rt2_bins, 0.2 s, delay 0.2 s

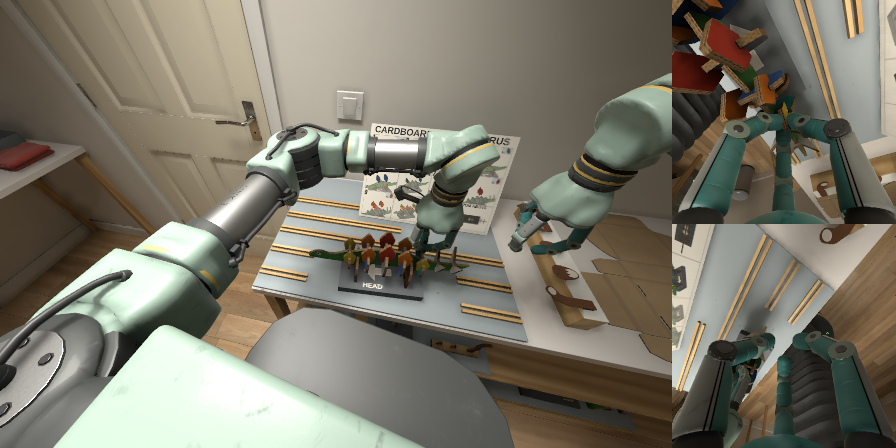R 473 -225 237, 0 0 -100, -98 -22 0, 24, tips 0 -20 146, 17 10 146, -17 10 146. L 472 -61 152, 0 -3 -100, 97 23 -1, 2, tips 0 12 145, 6 -4 144, -6 -4 144. Base. Camera 100 26 586, 62 23 -75, 35 -94 0

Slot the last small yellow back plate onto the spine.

0 128 128 128 128 128 128 211 128 128 128 128 128 128 128 128 128 128 128 127 128 129 128 239 128 128 128 128 128 128 128 128 128 128 128 128
